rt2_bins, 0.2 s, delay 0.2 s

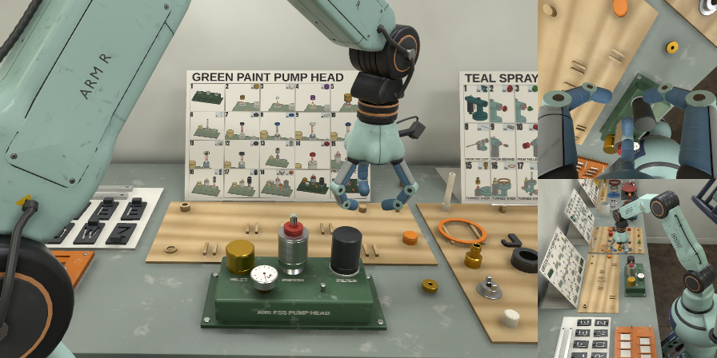R 349 -390 127, -1 0 -100, -100 -1 1, 46, tips 0 -31 132, 27 15 132, -26 16 132. Base. Camera -301 -240 501, 89 2 -45, 2 -100 0

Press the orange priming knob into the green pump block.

0 148 99 109 128 128 128 172 128 128 128 128 128 128 128 128 128 128 128 128
